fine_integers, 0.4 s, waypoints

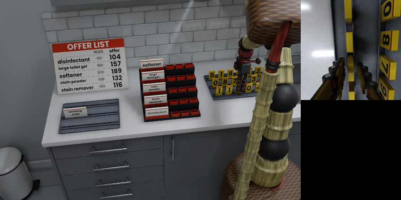R 531 -253 56, 1 0 -100, 94 -35 1, 26. Base. Camera -540 814 1142, 70 -33 -63, -45 -89 -3
53060,-25285,5583,25713,17923,69,2643,0,0,0

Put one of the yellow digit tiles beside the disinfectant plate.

53064,-25293,5573,25716,17923,74,44,0,0,0
